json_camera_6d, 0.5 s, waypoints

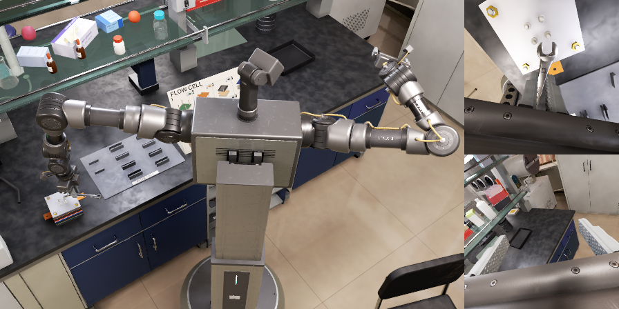R 598 -372 1760, 24 -50 83, 93 37 -4, 110. L -652 161 1937, 4 64 77, 10 -76 64, 13. Base. Camera 1710, 3 -65 -76
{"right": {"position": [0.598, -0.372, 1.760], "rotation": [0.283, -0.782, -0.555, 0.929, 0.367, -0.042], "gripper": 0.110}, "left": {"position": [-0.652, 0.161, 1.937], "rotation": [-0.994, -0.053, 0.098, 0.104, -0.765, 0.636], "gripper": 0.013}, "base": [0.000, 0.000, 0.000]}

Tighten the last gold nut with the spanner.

{"right": {"position": [0.597, -0.373, 1.760], "rotation": [0.283, -0.782, -0.556, 0.930, 0.366, -0.042], "gripper": 0.110}, "left": {"position": [-0.662, 0.231, 1.904], "rotation": [-0.991, -0.070, 0.110, 0.124, -0.762, 0.635], "gripper": 0.000}, "base": [0.000, 0.000, 0.000]}
